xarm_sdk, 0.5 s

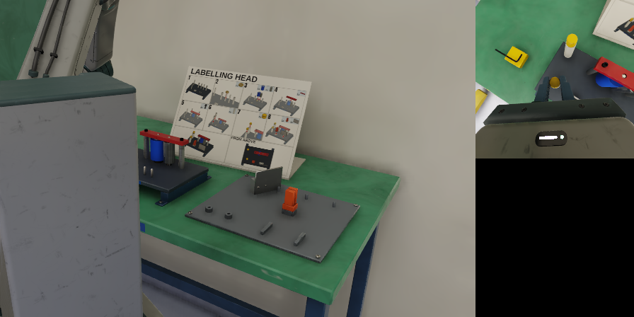R 537 -329 121, 45 -30 -84, -55 -83 0, 21. Base. Camera -563 118 497, 72 -60 -36, -62 -78 5
arm.set_servo_cartesian([536.9, -329.3, 120.6, -180.0, -32.5, -33.5])
arm.set_gripper_position(161)
base.move(0.0, 0.0, 0.0)

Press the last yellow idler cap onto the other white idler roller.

arm.set_servo_cartesian([537.1, -329.4, 123.5, -180.0, -32.2, -33.4])
arm.set_gripper_position(308)
base.move(0.1, -0.1, 0.0)
